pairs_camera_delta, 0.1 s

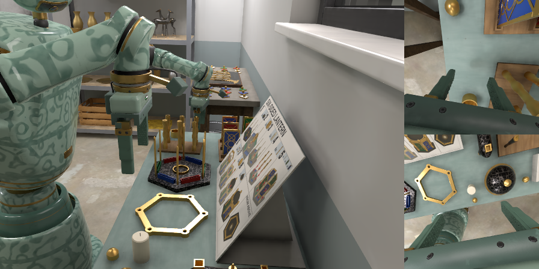R -124 33 593, -2 93 37, -4 37 -93, 110. L -9 -43 1297, -3 92 39, -26 36 -89, 63. Base. Camera 516, 3 -92 -38

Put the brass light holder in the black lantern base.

R: position x=+0 y=+0 z=+0 | L: position x=-2 y=-25 z=-10 | base forward=+0 left=+0 turn_left=+0.0
